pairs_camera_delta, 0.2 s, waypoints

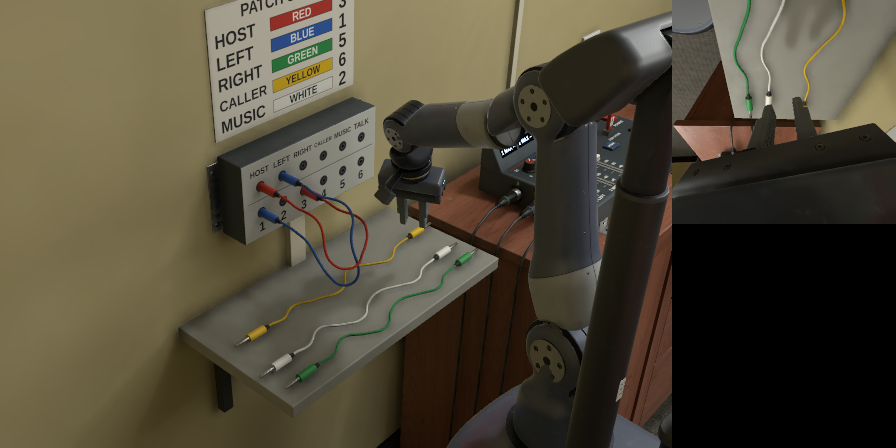R 142 -11 1585, 9 66 74, -94 -18 28, 25. Camera 953, 0 -85 -53

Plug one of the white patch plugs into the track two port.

position x=+34 y=+23 z=+40 rotation rx=+2.7 ry=+11.6 rz=+5.6
